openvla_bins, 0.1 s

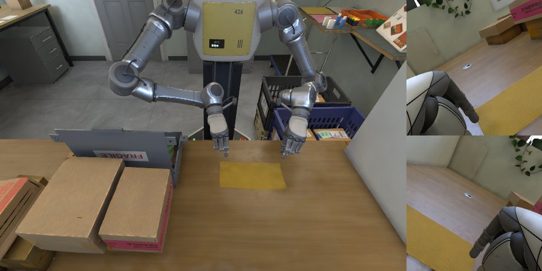R 88 59 829, 17 88 45, 1 45 -89, 12, tips 15 31 134, 17 70 136, 7 47 80, -11 44 71. L 313 67 817, -22 85 48, 18 -45 87, 11, tips 15 -31 134, 16 -70 136, 7 -47 80, -11 -44 72. Base. Camera 682, -1 -72 -69

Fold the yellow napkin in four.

129 125 123 133 116 123 38 128 126 128 128 130 128 128 128 128 128 128 128 131 125 121 132 135 127 31 128 128 128 128 128 128 128 128 128 128 128 128 128 128 128
